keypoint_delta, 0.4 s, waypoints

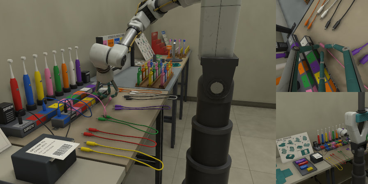R -154 352 1043, -1 79 61, 2 61 -79, 22, tips 0 -18 199, 15 9 199, -15 9 199. Base. Camera 391, 0 31 95, 100 1 0

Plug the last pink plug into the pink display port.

R502524517497497504497503497t500500500i500500500m500500500 B500500500
